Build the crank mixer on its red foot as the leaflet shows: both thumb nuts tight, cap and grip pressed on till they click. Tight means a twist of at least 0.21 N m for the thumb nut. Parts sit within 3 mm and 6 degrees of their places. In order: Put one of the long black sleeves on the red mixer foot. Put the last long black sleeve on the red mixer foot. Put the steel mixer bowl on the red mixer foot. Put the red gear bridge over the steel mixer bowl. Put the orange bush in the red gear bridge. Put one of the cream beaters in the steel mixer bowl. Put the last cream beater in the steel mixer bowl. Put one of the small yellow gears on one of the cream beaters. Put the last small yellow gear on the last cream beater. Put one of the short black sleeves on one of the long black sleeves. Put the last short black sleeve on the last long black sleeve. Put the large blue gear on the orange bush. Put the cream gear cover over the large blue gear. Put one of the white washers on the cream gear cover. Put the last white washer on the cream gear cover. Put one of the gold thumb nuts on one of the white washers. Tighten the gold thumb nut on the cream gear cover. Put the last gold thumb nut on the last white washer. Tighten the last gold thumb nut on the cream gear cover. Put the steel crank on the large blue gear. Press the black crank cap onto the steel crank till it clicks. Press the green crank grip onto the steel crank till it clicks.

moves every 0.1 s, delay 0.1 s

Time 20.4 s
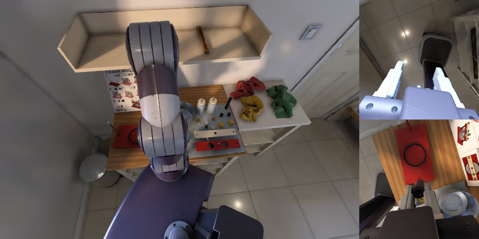C558 R466648358466594501505501600021e491540314 L404651208499600500540500592060e439534203 E433558

hold
hold
hold
R501500493
R502501488
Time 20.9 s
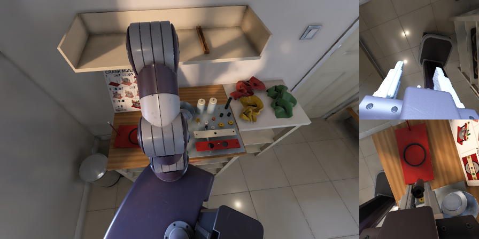C558 R466648357466594501505501600021e491540313 L404651208499600500540500592060e439534203 E433558

R502502488500501500500
R502502492
R501502496
hold
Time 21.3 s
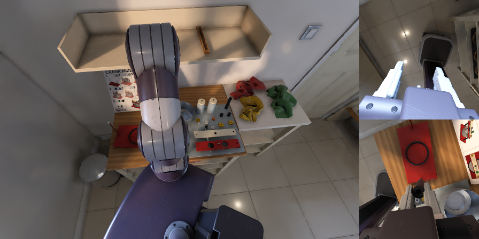C558 R467649354466594501506501600021e491540312 L404651208499600500540500592060e439534204 E433558

hold
hold
hold
R500501499
R501502499
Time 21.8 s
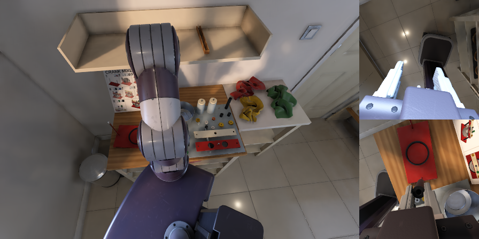C558 R467650354466594501506501600021e491540312 L404651208499600500540500592060e439534204 E433558

R501503499
R500503499
R500503499
R500503499
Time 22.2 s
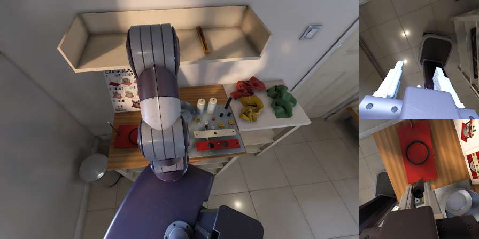C558 R467651353466594501505501600021e491541313 L404651208499600500540500592060e439534203 E433558

hold
hold
hold
R500508500
R501518499
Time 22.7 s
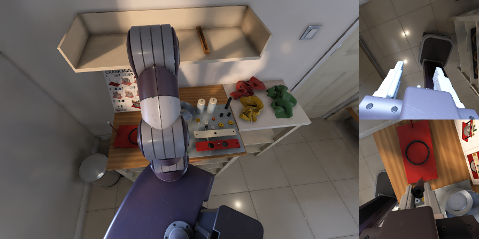C558 R467652353466594501506501600021e491542314 L404651208499600500540500592060e439534204 E433558

R501525499
R500527499
R500528499
R501527499
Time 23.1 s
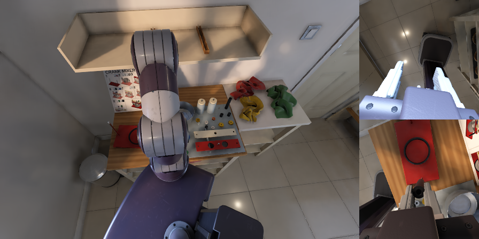C558 R467664353466594501505501600021e490549321 L404651208499600500540500592060e439534203 E433558

R501527498
R501528498
R501527498500500499500e498521515
R501528498
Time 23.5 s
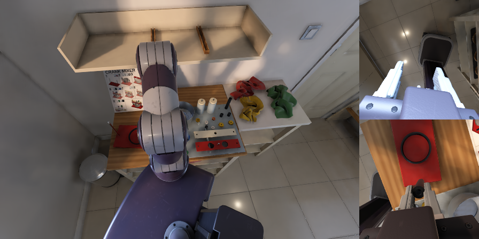C558 R467676353466594501505501600021e490558327 L404651208499600500540500592060e439534203 E433558

R501528498
R501527498
R501525498
R501522498
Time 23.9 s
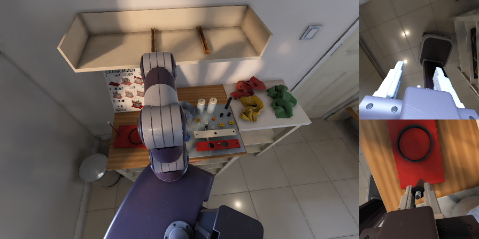C558 R467688353466594501505501600021e489569331 L404651208499600500540500592060e439534203 E433558

R501515498
R501508498
R501503498
hold
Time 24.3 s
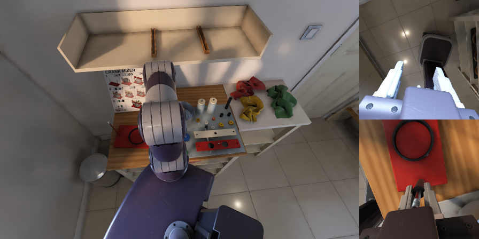C558 R467694353466594501505501600021e489573332 L404651208499600500540500592060e439534203 E433558

hold
R500499499500500500500
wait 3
R501499499500500500514
R501499499500500500513
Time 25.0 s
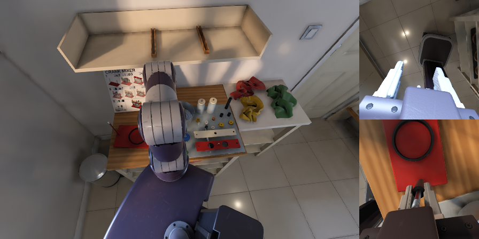C558 R467694353467594501505501600035e489573332 L404651208499600500540500592060e439534203 E433558

hold
R502493500
R505485501
R514477505
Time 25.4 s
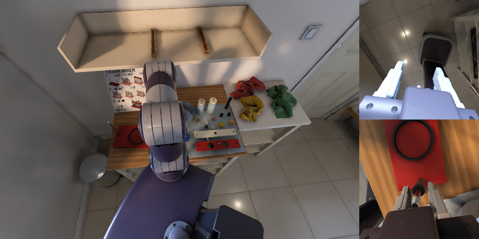C558 R468691353467594501505501600034e490570331 L404651208499600500540500592060e439534203 E433558

R524473511
R532469516
R536469518499501499500
R537475518499505499500
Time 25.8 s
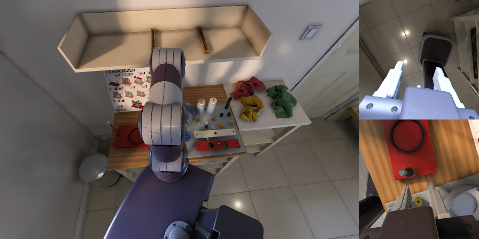C558 R480678359467594502506500600034e498560331 L404651208500600500540500592060e439534203 E433558

R536485517498509498500
R535495516498513497500
R535501517498516496500
R534504517499518496500
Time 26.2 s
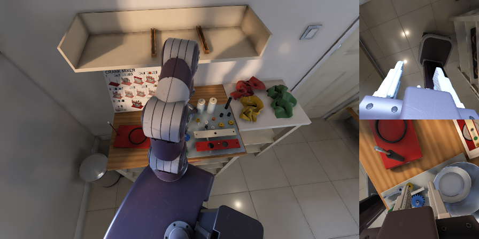C558 R495675366470595505524503597034e505558333 L404651208499600500540500592060e439534203 E433558

R535505517499518497500
R535505516499518497500
R534505516499518497500
R534504516500518497500
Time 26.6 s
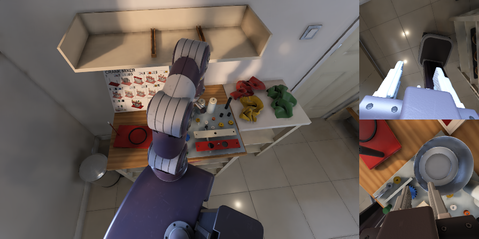C558 R510677374476596510548503588034e512561336 L404651208499600500540500592060e439534203 E433558

R534504516500518497500
R535504516501518497500
R534505516501518498500
R534504516501518499500
